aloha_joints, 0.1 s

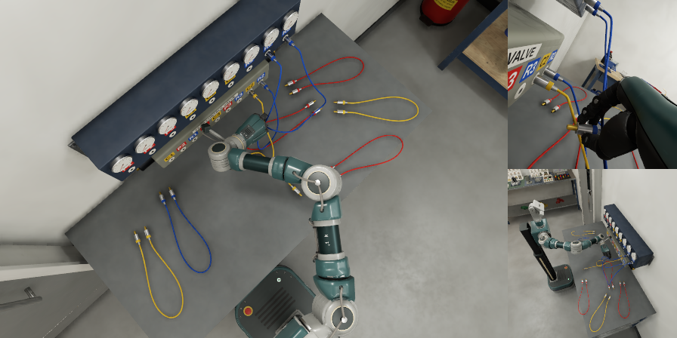R joints 103 41 -122 77 -135 107 -54, 628 -435 170, 11 -54 -84, -5 -84 53, 8, tips 11 30 124, 27 49 125, 8 56 126, -10 43 56, -22 42 51. Torso joints 681. Base. Camera 323 -124 1322, 16 -15 -97, -69 -72 0
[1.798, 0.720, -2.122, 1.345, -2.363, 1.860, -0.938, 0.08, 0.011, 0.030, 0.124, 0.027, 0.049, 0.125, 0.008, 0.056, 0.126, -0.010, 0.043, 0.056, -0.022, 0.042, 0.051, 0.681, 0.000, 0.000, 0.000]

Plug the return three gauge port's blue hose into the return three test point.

[1.763, 0.664, -2.120, 1.258, -2.387, 1.882, -0.854, 0.00, 0.018, 0.062, 0.112, 0.020, 0.037, 0.119, 0.005, 0.041, 0.118, -0.010, 0.043, 0.055, -0.021, 0.042, 0.051, 0.681, 0.000, 0.000, 0.000]
